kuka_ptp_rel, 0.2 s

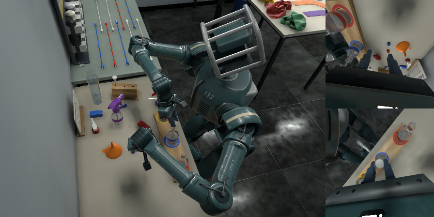R joints 104 13 -83 111 -60 79 136, 260 63 198, -27 21 -94, 61 79 0, 23. L joints 96 52 -81 105 -66 89 -49, 420 160 192, -10 -34 -93, 96 -27 0, 45. Torso joints 275. Base. Camera 519 663 1087, -20 -60 -78, -96 26 4

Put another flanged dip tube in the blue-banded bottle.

R: PTP_REL {A1 -1.88, A2 0.12, A3 -2.35, A4 1.29, A5 -2.72, A6 -2.14, A7 0.01}
R: GRIP(19.0)
